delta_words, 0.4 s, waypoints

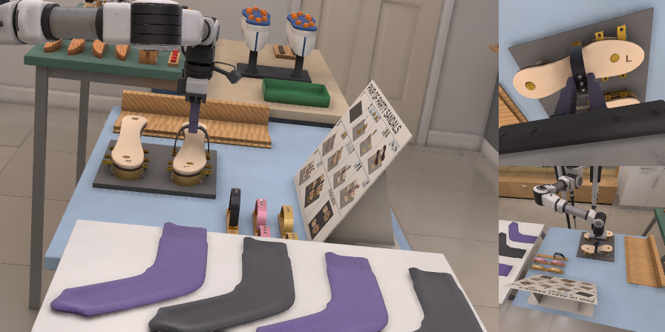R -63 570 1805, 0 100 1, 2 1 -100, 17. Base. Camera 687, 4 34 94, 99 -12 0

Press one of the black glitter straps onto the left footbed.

R down 8 close 9
